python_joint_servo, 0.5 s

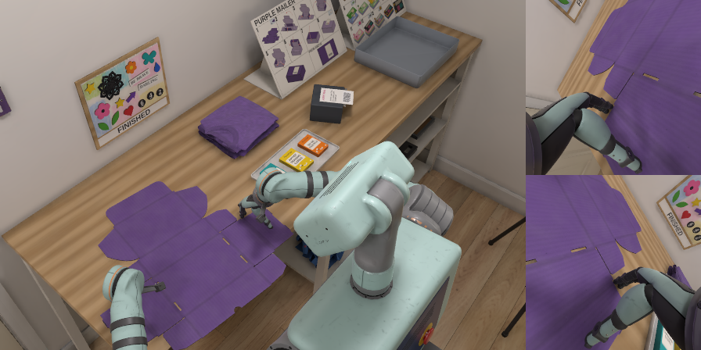R joints 37 46 -39 106 64 -99 73, 484 -219 821, -19 -11 -98, 98 8 -20, 81, tips 13 -10 103, 18 89 104, 3 91 105. L joints 39 32 -27 91 60 -97 47, 541 199 821, -16 14 -98, -94 27 20, 81, tips 13 10 103, 18 -90 104, 3 -91 105. Torso joints 256. Base. Camera -118 451 1974, 45 -52 -73, -76 -65 0
right.servo_j([0.638, 0.794, -0.676, 1.849, 1.110, -1.720, 1.266])
right.gripper.move(0.081)
right.move_thumb(0.013, -0.010, 0.103)
right.move_index(0.018, 0.089, 0.104)
right.move_middle(0.003, 0.091, 0.105)
left.servo_j([0.673, 0.552, -0.474, 1.588, 1.046, -1.693, 0.817])
left.gripper.move(0.081)
left.move_thumb(0.013, 0.010, 0.103)
left.move_index(0.018, -0.090, 0.104)
left.move_middle(0.003, -0.091, 0.105)
torso.move(0.256)
base.move(0.000, 0.000, 0.000)

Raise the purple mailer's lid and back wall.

right.servo_j([0.613, 0.822, -0.683, 1.906, 1.127, -1.706, 1.213])
right.move_middle(0.004, 0.087, 0.106)
left.servo_j([0.516, 0.602, -0.461, 1.854, 1.055, -1.841, 1.035])
left.move_index(0.018, -0.089, 0.104)
left.move_middle(0.004, -0.087, 0.106)
